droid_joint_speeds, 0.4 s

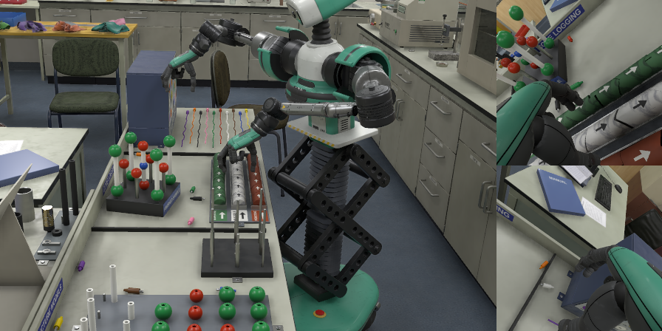R joints 143 82 -119 136 -111 92 -99, 420 -303 1043, 0 0 -100, 86 -51 0, 71, tips 15 4 124, 24 89 125, 6 90 125, -10 40 66, -21 39 60. L joints 97 58 -105 134 45 -56 60, 413 84 876, 1 0 -100, -87 49 -1, 73, tips 15 -3 125, 24 -91 126, 7 -91 125, -10 -42 61, -21 -39 56. Torso joints 235. Base. Camera 1365 1590 1562, -51 -78 -36, -84 54 3

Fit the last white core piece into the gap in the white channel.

[0.00, 0.01, 0.00, 0.00, 0.00, 0.00, -0.01, 0.26, 0.000, 0.000, 0.000, 0.000, 0.000, 0.000, 0.000, 0.000, 0.000, 0.000, 0.000, 0.000, 0.000, 0.000, 0.000, 0.24, 0.51, 0.15, -0.19, 0.81, 0.16, -0.94, 0.05, 0.000, 0.006, 0.000, 0.000, -0.005, 0.000, 0.000, -0.006, 0.000, 0.000, 0.002, 0.008, 0.000, 0.000, 0.005, 0.000, 0.000, 0.000, 0.000]
